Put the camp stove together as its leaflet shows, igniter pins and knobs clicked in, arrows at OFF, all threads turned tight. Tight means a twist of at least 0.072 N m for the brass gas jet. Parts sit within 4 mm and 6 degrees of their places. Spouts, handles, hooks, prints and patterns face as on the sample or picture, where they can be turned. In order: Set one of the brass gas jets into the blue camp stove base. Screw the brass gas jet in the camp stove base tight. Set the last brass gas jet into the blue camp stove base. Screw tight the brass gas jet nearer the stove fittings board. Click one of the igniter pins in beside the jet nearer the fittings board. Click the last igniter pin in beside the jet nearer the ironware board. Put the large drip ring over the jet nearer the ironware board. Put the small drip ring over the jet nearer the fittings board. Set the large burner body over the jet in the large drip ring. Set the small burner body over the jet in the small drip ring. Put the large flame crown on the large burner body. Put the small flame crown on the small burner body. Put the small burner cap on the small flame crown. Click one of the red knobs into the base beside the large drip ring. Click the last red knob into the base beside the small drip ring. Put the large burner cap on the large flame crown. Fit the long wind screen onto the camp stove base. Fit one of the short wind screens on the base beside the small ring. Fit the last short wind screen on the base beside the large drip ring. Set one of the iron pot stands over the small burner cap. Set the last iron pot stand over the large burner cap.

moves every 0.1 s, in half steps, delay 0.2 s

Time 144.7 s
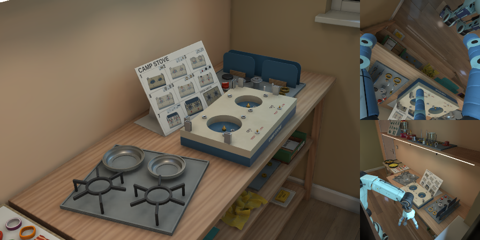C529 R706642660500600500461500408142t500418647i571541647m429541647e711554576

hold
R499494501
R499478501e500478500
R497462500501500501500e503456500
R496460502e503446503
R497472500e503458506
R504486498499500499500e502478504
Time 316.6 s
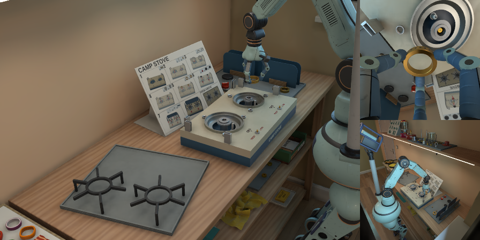C529 R573680663501600500400501505050t500467647i529517646m471517646e610558610

R438498421499502501500
R443504418
R447510416
R450512413
R454514409
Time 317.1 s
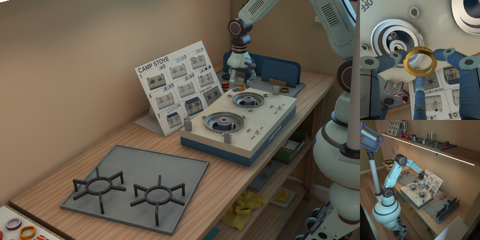C529 R554679639501600500400501507050t500467647i529517646m471517646e604557600

R459516410
R459516413
R463514420
R470512430
R479508447
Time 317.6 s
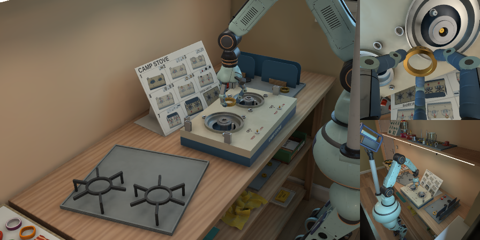C529 R542683615501600500400501507050t500467647i529517646m471517646e598557591

R486506462
R491504475
R495502487
R497500494i489495496m512494496
hold
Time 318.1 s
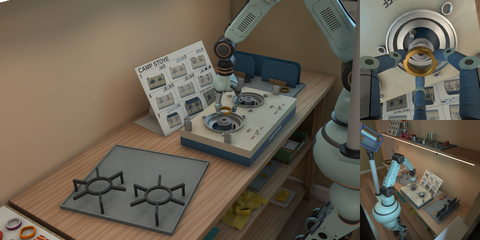C529 R537685603501600500400501507050t500467647i529517646m471517646e594558586

hold
hold
hold
R500512503
R502524504
R500530503
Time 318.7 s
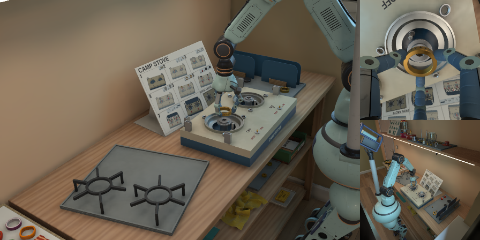C529 R537685602500600500400500507050t500467646i529517646m471517646e594558586

R500528500
R500524500
R500518500
R500514500
R500508500
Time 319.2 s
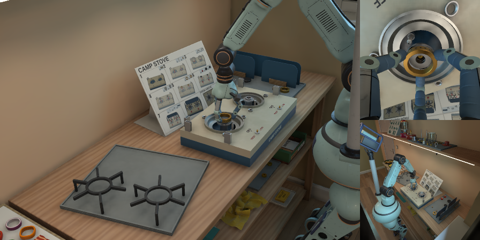C529 R537692603500600500400501507050t500467646i529517646m471517646e589561588

R500504500
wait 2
R500500500t500507498i491496498m509495498
R500498500t500502499i497499499m503498499
Rt500499500i501501500m499500500
R500498500t500497500i503501500m497501500
R501488501t500495500i504502500m496502500
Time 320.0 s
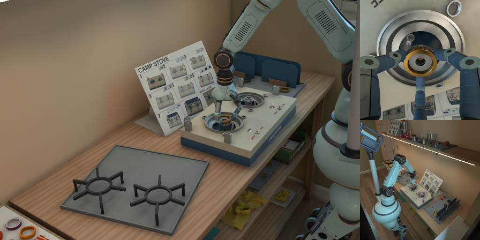C529 R537694603500600500400500506051t500467646i530517646m471518647e588562588

R503476503t500499500i501500500m499500500
R509464511i499499500m501500500
R519456524t500501500i498499500m501499500
R533454540
R545456554
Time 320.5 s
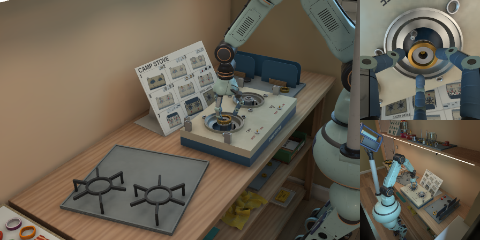C529 R538688605500600500400500506056t500464646i532518646m469519647e592560587

R554460565500502500500
R558464572
R562470576
R564474575
R562478576
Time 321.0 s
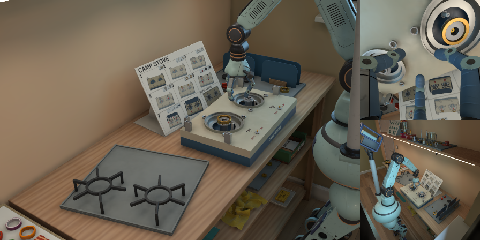C529 R550678620500600500400500507055t500464646i531518646m469518647e605553590

R562482576
R564484578
R564490578
R564500581
R564510578
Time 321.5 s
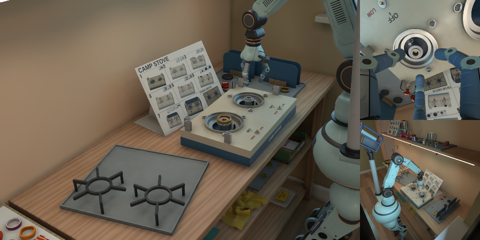C529 R568672641500600499400500507055t500464646i531518646m469518647e614551595

R562520576
R561528575
R560534574
R558540572
R558542572
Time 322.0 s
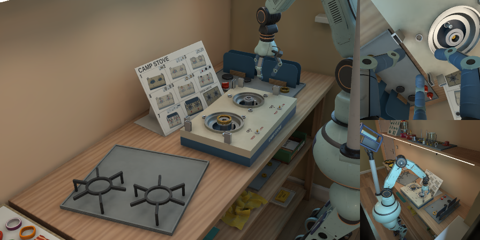C529 R585675662500600499400500507055t500464646i531518646m469518647e617554606

R559540571
R561540572
R558542572
R558542572
R558542570
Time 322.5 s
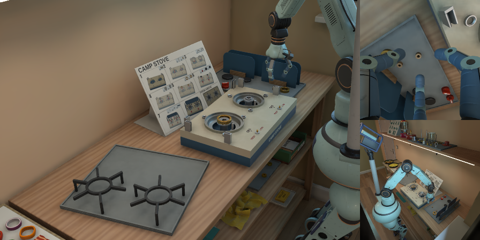C529 R601686683500600499400500507055t500464646i531518646m469518647e620563623

R551538560
R542532551
R532526542
R525520532
R516512518
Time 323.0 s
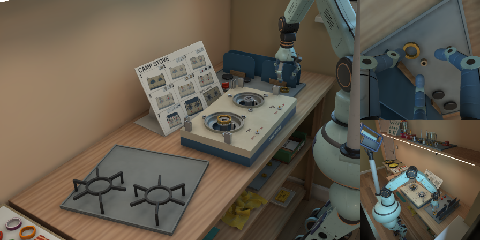C529 R616697700500600499400500507055t500464646i531518646m469518647e626575637

R509508508
R502504504
hold
hold
hold
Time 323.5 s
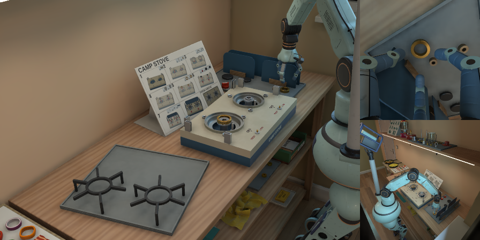C529 R620700705500600500400500507055t500464646i531518646m469518647e628579641

R499512499501500501500
R499528499
R500540497
R500546500
R500544500
R500534500t500505500i496498500m504497500
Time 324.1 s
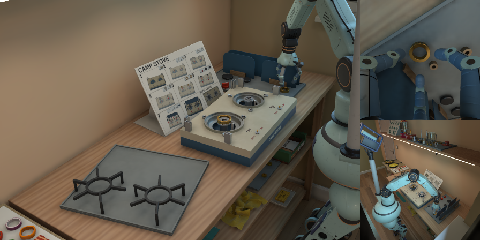C529 R620706705500600500400500507055t500464646i531518646m469518647e627582643

R500524500
R500512500m504497500
Rt500505500i496498500m505498500
Ri497498500m505498500
R500500500t500505500i497498500m505498500
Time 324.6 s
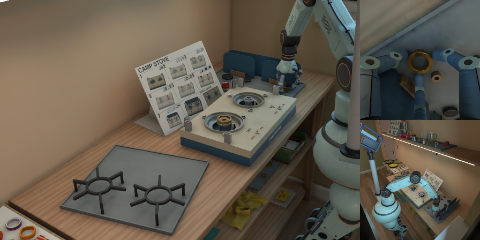C529 R620714705500600500400500507048t500468646i528516646m472516647e627587646

Rt500499500i497498500m500499500
Rt500501500i499499500m502498499
Rt500505498i495497498m507496497
Rt500509497i491495497m511494496
Rt500510497i490494496m512493496
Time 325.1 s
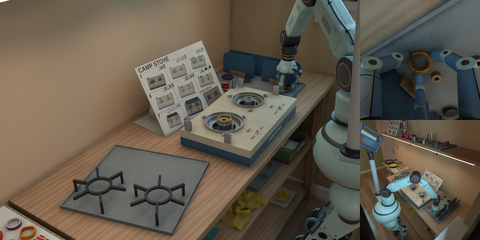C529 R620714705500600500400500507041t500471647i525514647m475514647e627587646

R500498500i490494496m511493496
R500490500
R500476500t500506498i493496498m507495497
R499460499500498500500
R496446496500496500500
R490432487500488500500i492496497m509494497
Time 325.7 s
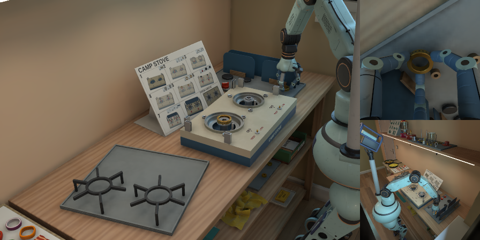C529 R620710705500600500400500507039t500473646i524514646m476514647e627585645

R481424479500480500500t500508497i491495496m510494496
R468424467500474500500i490494496m511493496
R458426457499468499500
R449440446499466499500
R441452438499464501500
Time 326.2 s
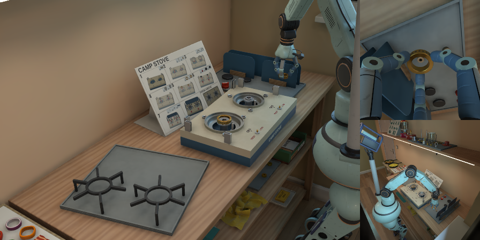C529 R614691699499600501401500490038t500473646i524514646m476514647e626572635

R436464433499464501500
R433474431500464500500
R433482431499466499500
R433488428497464500500
R432496426499464501500
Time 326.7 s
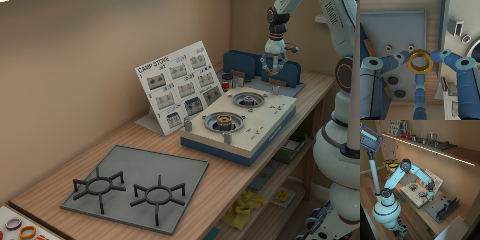C529 R597680681500600501410500457038t500473646i524514646m476514647e620561620

R432504429499466501500
R433512431499466501500
R435516432500466500500
R444516440500472500500
R452516449499478501500
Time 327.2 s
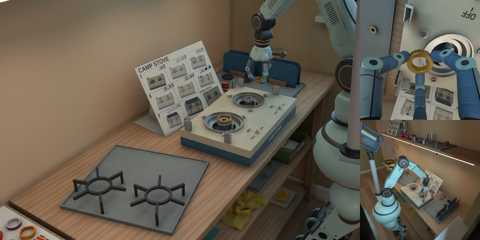C529 R579681661500600500429500430038t500473646i524514646m476514647e613557610

R462512458499486501500
R473508471
R483504483499498501500
R490502490
hold
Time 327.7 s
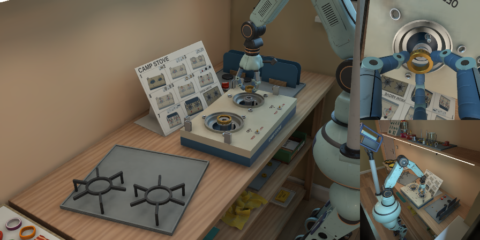C529 R568685649500600500440500420038t500473646i524514646m476514647e608557605

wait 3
R500500500
hold
hold
R500512500501500499500
R501524501
R500530500500500497500
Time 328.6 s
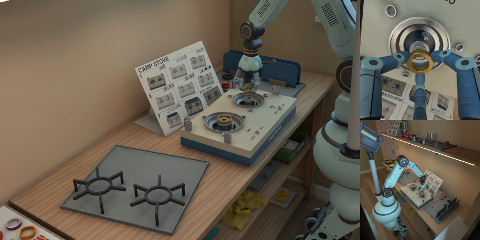C529 R567685649499600500440499420038t500473646i524514646m476514647e607557605

R500530500
R500524500
R500518500
R500512500
R500508500
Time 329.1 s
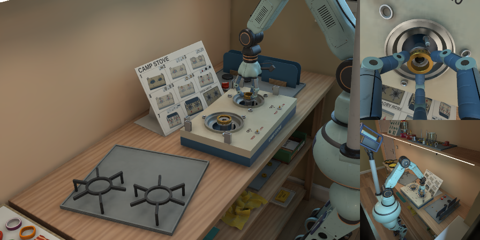C529 R567692649501600500440501420038t500473646i524514646m476514647e603561609

R500504500
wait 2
Rt500504498i495497498m505497498
Rt500501500i499500500m501500500
Rt500498500i502501500m498501500
Rt500496500i504502500m496502500
R500500500t500494500i505503500m494503500
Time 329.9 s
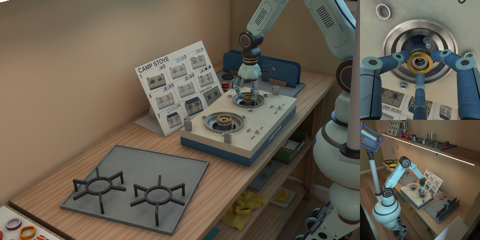C529 R567694649501600500440501420039t500472646i524514646m476514647e603562609

hold
Rm497501500
hold
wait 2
R500494500
R500482500
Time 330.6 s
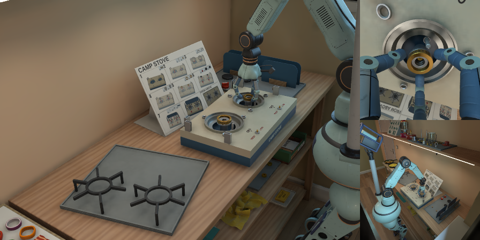C529 R567694649501600500440501420053t500466647i530517646m470517647e603562609

R493470504500504500500t500497500i502501500m498502500
R482460510500512500500
R469456518500524500500i502501500
R459456522500536500500
R459458522500534500500
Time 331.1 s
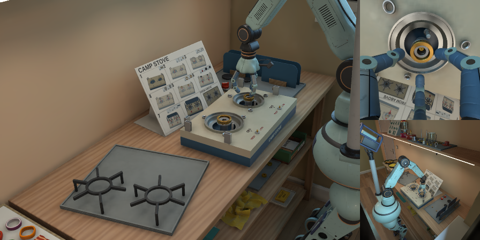C529 R565687650501600500435501424057t500463647i531518646m468518647e604560607

R466468518500524500500
R478478512500514500500
R487488507
R494494503
R499498501
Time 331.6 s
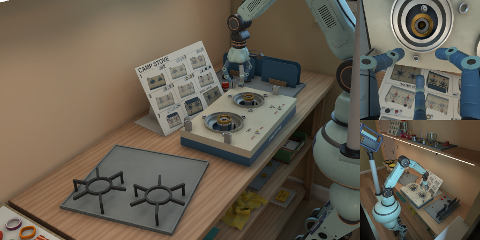C529 R556678655501600500419501441058t500463647i532518646m468519647e603560607

hold
hold
hold
B500496500
B500491500
B501487500
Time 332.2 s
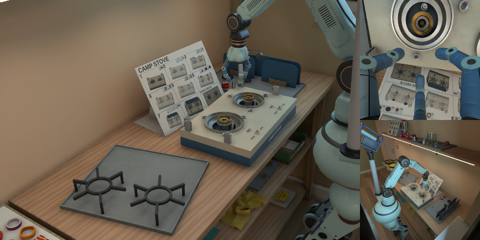C529 R555677655501600500420501441058t500463647i532518646m468519647e603560607

B501483500
B501479500
B501475500
B501472500
B501469500
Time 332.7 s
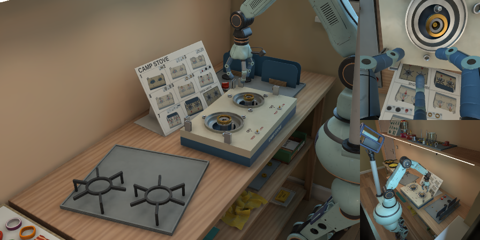C529 R559677662501600500420501441058t500463647i532518646m468519647e607560613

B502467500
B502465500
B502464500
B502463501
B502463501
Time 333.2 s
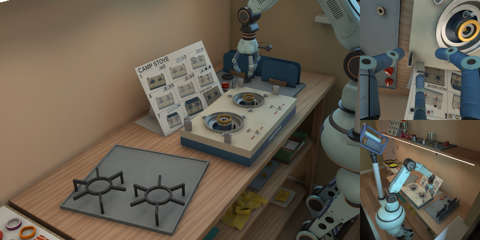C529 R570677678501600500420501441058t500463647i532518646m468519647e616560628

B501463500
B501464500
B502465500
B502468500
B501470500
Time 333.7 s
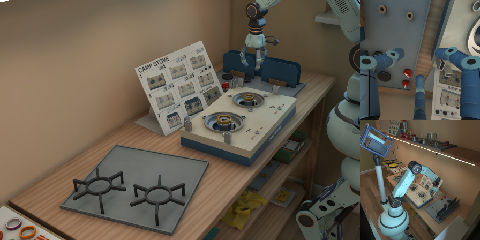C529 R580677694501600500420501440058t500463647i532518646m468519647e627560645

B501473500
B501476500
B501479500
B501484500
B501488500
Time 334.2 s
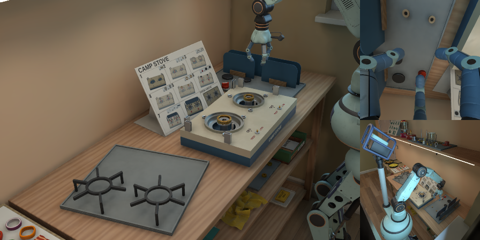C529 R589677709501600500420501440058t500463647i532518646m468519647e636560659

B500492500
hold
hold
hold
hold
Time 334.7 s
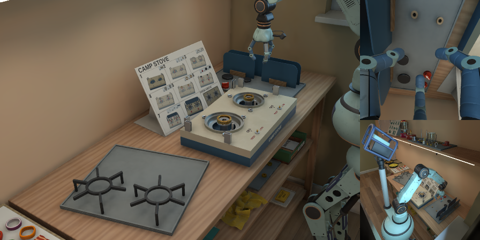C529 R591677713501600500420501440058t500463647i532518646m468519647e639560664

hold
hold
hold
R496502507
R492508514500504500500
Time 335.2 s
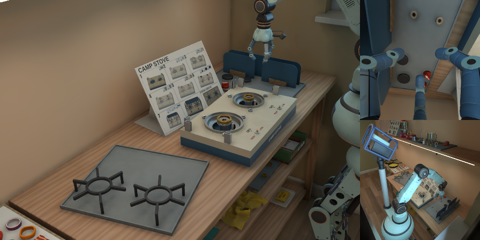C529 R591677712501600500420501440058t500463647i532518646m468519647e639560664

R488518524503520500500
R482526533506540500500
R478538540506554500500
R475546546506556500500
R473550551506542500500
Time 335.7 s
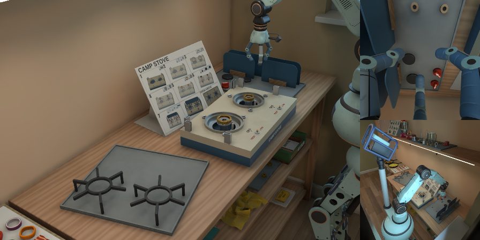C529 R588682719501600502409502459058t500463647i532518646m468519647e636564668

R471552553504524501500
R474548550501512501500
R478540543
R484528531
R489520523
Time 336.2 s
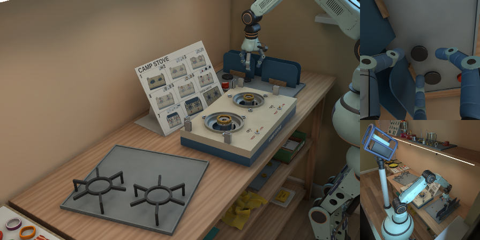C529 R581694731503600504401503486058t500463647i532518646m468519647e627578678

R493512513
R496508507
hold
hold
hold
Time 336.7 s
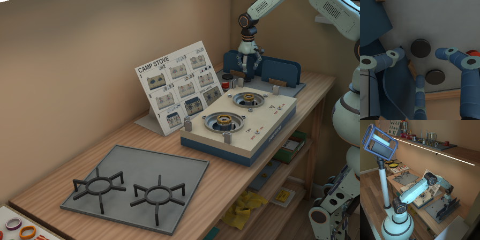C529 R578700737502600504401503486058t500463647i532518646m468519647e625585682

R500514500
R500528500
R500542500503500500500
R500546500
R501544499
R500536500t500505500i496498500m505497500
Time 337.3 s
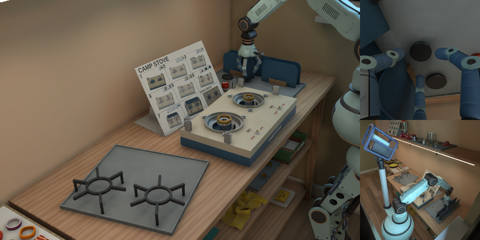C529 R578705737502600505401503486058t500463647i532518646m468519647e623588683

R500524500
R500512500t500505500i496498500m505497500
R500506500t500505500i496498500m505497500
Rt500505500i496498500m505497500
Rt500505500i496498500m505497500
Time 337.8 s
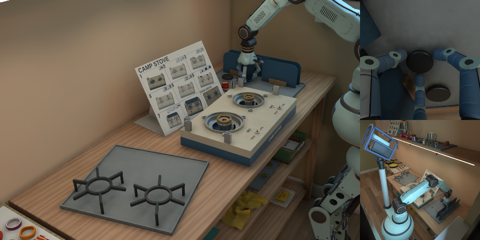C529 R578713737502600506401503486049t500468647i529517646m472516647e621593685

Rt500501500i499500500m502499500
R500500500t500504498i495497498m506496497
Rt500508497i491494497m510494496
Rt500510497i489493496m512492495
Ri489494496
R500498500t500509497
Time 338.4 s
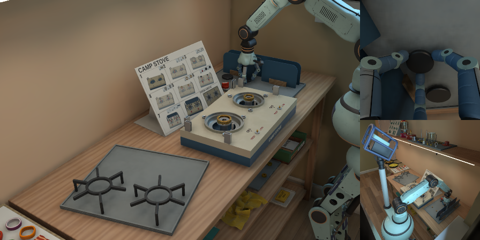C529 R578714737502600506401503486043t500471647i526515646m475515647e621593685

R500488500
R500476500
R500460497
R500446494
R498432484500498500500
R497422469499494499500
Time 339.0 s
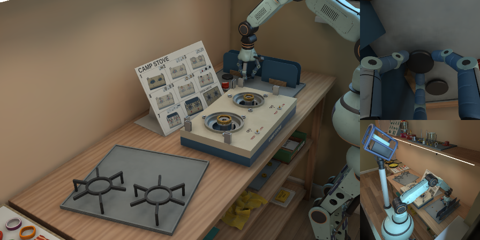C529 R578707736502600506401503486042t500471647i526515646m475514647e623590684

R495422451497482500500
R492428437499470501500
R490440424500462500500
R488452414499456499500
R487462410499452499500
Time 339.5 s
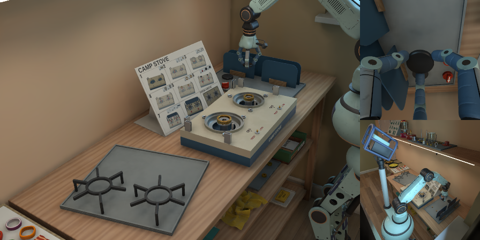C529 R577687724500600506405502469042t500471647i526515646m475514647e627575674

R487470407499452499500
R488476403499452499500
R488480403497454500500
R487484404499454501500
R488488403500454500500
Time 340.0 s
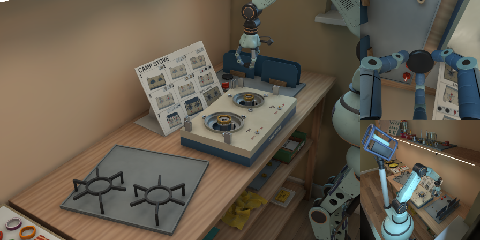C529 R573678698499600505428503431042t500471647i526515646m475514647e631562659

R487496401500460500500
R487504401500468500500
R487510401499482499500
R488516405497494500500
R488520417
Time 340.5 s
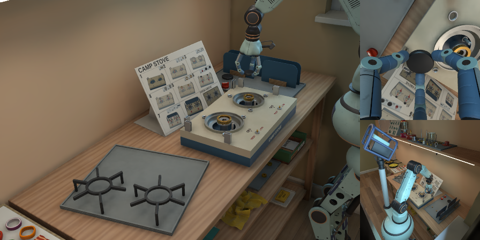C529 R570677671497600505457503410042t500471647i526515646m475514647e633556646

R490518429
R493514446
R495510462
R497506475
R500504486
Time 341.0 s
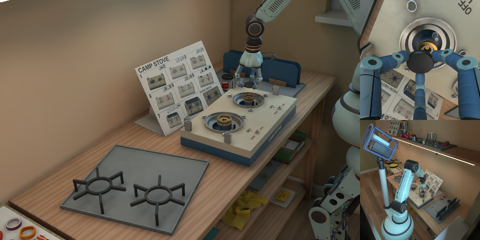C529 R568681652497600505458503409042t500471647i526515646m475514647e630557639

R500502494
hold
hold
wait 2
R500510500
R499524501
